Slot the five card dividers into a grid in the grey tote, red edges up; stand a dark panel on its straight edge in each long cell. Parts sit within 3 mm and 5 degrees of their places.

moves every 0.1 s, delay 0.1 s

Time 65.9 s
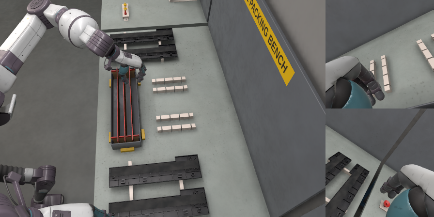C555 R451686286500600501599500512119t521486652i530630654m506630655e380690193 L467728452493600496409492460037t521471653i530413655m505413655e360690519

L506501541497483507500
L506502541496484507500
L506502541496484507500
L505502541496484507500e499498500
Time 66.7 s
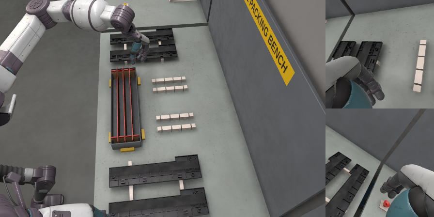C555 R450686286500600501599500512119t521486652i530630654m506630655e380691193 L470729486480594473442466426037t521471653i530413655m505413655e359691520

L504502541494484504500e500501500
L504502541494484504500e502498499
L504502541493484504500
L504503541493484503500
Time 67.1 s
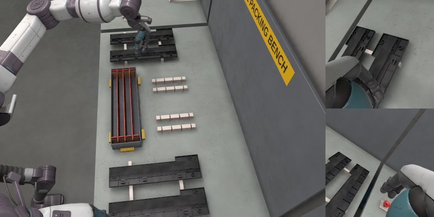C555 R451686286500600501599500512119t521486652i530630654m506630655e380691193 L472730503482589458464454419037t521471653i530413655m505413655e359691520

L503503541493483503500
L503502541492483502500
L503503541492484501500e506499498
L502503541493484501500
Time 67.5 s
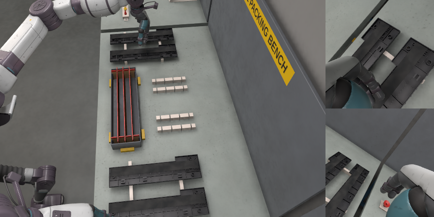C555 R451686286500600501599500512119t521486652i530630654m506630655e380691193 L474731520491582444486443419037t521471653i530413655m505413655e362693519

L502503540493484501500
L502507539492484500500
L502512531494487500500
L501517520497492500500
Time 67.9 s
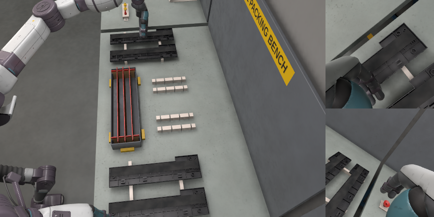C555 R450686286500600501599500512119t521486652i530630654m506630655e380691193 L475732535502575434503434425037t521471653i530413655m505413655e365693518

L501513509499496499500
hold
hold
hold
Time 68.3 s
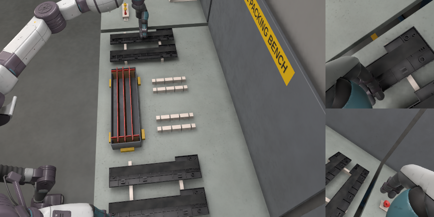C555 R451686286500600501599500512119t521486652i530630654m506630655e380691193 L476737540508573432509431428037t521471653i530413655m505413655e366695518

hold
B500501500
B499505500
B499513500
B498521500
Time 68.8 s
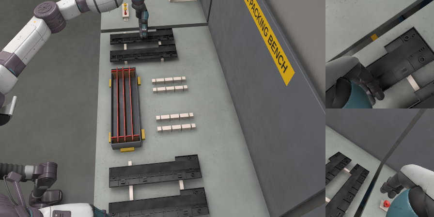C555 R451687286500600501599500512119t521486652i530630654m506630655e380691194 L476737541508573432509432427037t521471653i530413655m505413655e366695519

B497527500
B497531500
B497532500
B497530500
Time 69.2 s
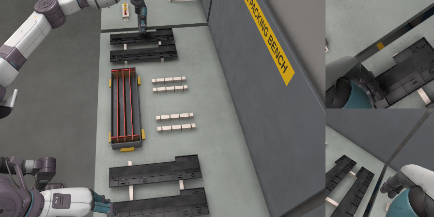C555 R448686297500600501599500512119t521486652i530630654m506630655e378691204 L473737552508573432509432428037t521471653i530413655m505413655e364695529

B497526500
B498520500
B499512500
hold
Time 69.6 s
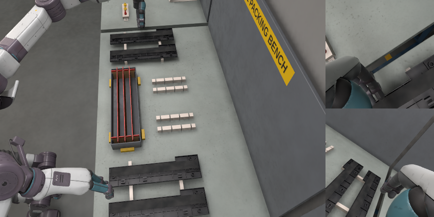C555 R445686309500600501599500512119t521486652i530630654m506630655e375691215 L471737563508573432509431428037t521471653i530413655m505413655e361695540

hold
hold
hold
hold
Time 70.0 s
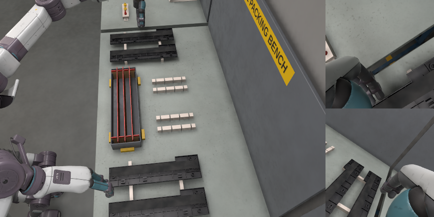C555 R446686309500600501599500512119t521486652i530630654m506630655e375691216 L471736563508573432509432428037t521471653i530413655m505413655e361695541

L500501502
hold
hold
hold
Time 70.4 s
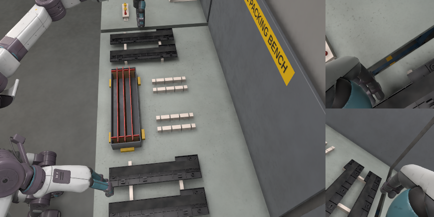C555 R445686310500600501599500512119t521486652i530630654m506630655e375691216 L471737564508573432509432428037t521471653i530413655m505413655e361695541

hold
L501509499
L501517498
L501524499
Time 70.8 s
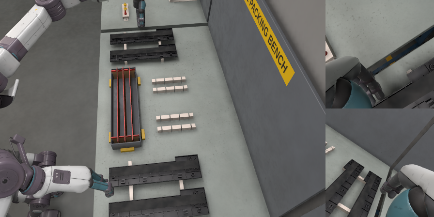C555 R445686309500600501599500512119t521486652i530630654m506630655e375690216 L471738564508573432508432427037t521471653i530413655m505413655e361696541

L501525499
L500525499499500500500
L500522498
L501514493
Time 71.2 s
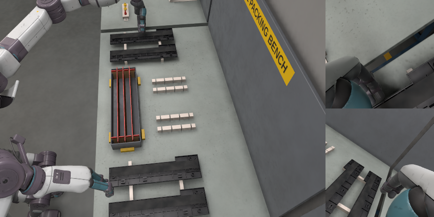C555 R445686309500600501599500512119t521486652i530630654m506630655e375691216 L471747563508573432509432428037t521471653i530413655m505413655e360700542

L501504490
L501496493497500499500
L500491498493500499500t500499500i500502500m500501500
L500489501490500499500t500497500e505496497
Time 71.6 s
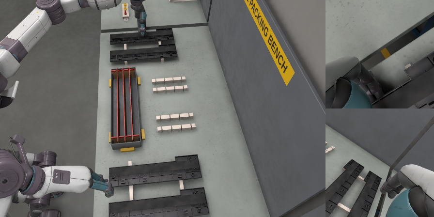C555 R445686309500600501599500512119t521486652i530630654m506630655e375691216 L472751560508572431508430429037t521471653i530413655m505413655e359701542

L500488502489500499500t501492499i500506499m500504499
L500488502490500499500t501486497i500509497m501505498
L500492501492500499500t501486496i500509497m501505498
L500495500494500499500t501486496i500509497m500504498
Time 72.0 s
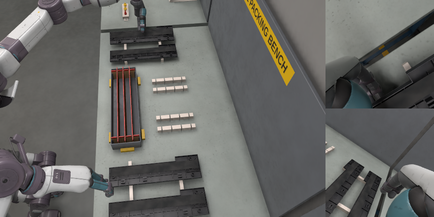C555 R445686309500600501599500512119t521486652i530630654m506630655e375690216 L471746560509560421507420440025t522463652i529418654m506417654e362700541

L500498501496500500500t500493498i500505499m500502499
L500500502497500500500t500496499i500504499
Lt500495499i500505499m500502500
L499501502499500500500t501491498i500509498m500505500
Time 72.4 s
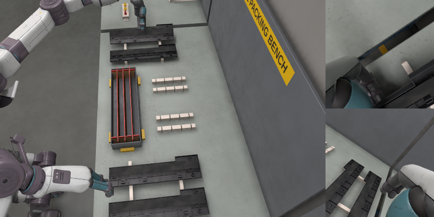C555 R445686309500600501599500512119t521486652i530630654m506630655e375690216 L472744560510555417507417445011t523454649i530424652m506420652e365701540

L499501502499500500500m500505500
L500501501498500500500t501490497i500511497m500505499
L500501501t501489496i500511497m500505499
Lt501488496
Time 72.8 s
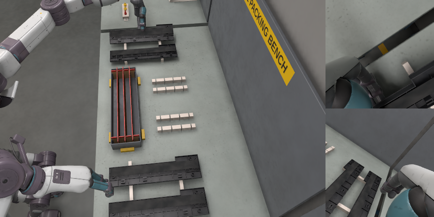C555 R445686309500600501599500512119t521486652i530630654m506630655e375690216 L471744561510553416506415448008t523453650i530425653m506424653e365701540

L500500500t501487496i500511497
Lm500505499
Lt501486496i499512497
Lm500506498
Lt501485495i499513496
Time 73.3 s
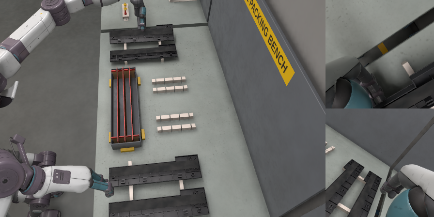C555 R445686309500600501599500512119t521486652i530630654m506630655e375690216 L471745561510552415506415448008t523453651i530426653m506424653e366702540

Lt502484494m500507498
hold
L500498500
L500488500502503500500
L501474500504506500500
L502458498505508500500
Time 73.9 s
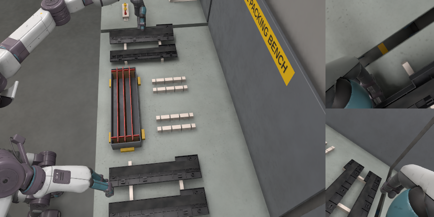C555 R445686310500600501599500512119t521486652i530630654m506630655e375690216 L471743561508553416506415447007t523454651i529426654m505426654e366701540

Re500501500 L502448496507511500500e514473490
L500446490509513500500e510472491
L499450482511515499500e501476495
L497462471511516499500e490482500
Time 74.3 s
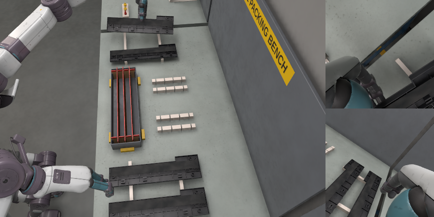C555 R445686309500600501599500512119t521486652i530630654m506630655e375690216 L471724560497562421497421438007t523454651i529426654m505426654e371691536

L494473461510516499500e485488505
L492485453510516498500e480496509
L491491448510516496500e478499510
L490497445509516496500e482502508
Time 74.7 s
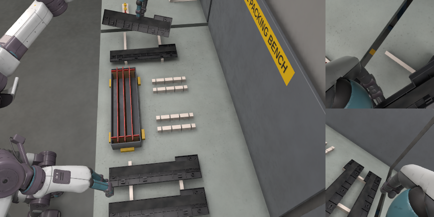C555 R446686309500600501599500512119t521486652i530630654m506630655e375690216 L469712545482574436479433429007t523454651i529426654m505426654e365686538

L490496444508516496500e485502506
L490497444508516496500e489500504
L490496444508515495500e491499503
L489497444508515494500e493498502
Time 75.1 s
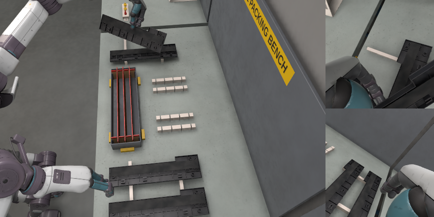C555 R446686309500600501599500512119t521486652i530630654m506630655e375690216 L464711522474584453458446427007t523454651i529426654m505426654e358686541

L489496444507516493500e496498501
L488497444507516493500e498497500
L488497444507515493500e501497499
L488497444506515493500t501483494m501505498e503495498
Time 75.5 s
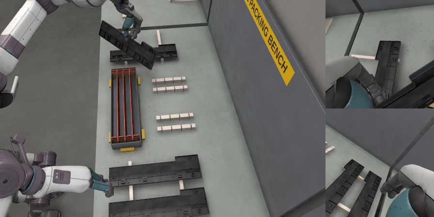C555 R445686309500600501599500512119t521486652i530630654m506630655e375690216 L459710499474592471437461433007t523454651i529426654m505426654e356685541

L488497444505516492500e506494496
L488497444505516491500e506493496
L488498444505516491500e509494495
L488497444504516491500e510492494
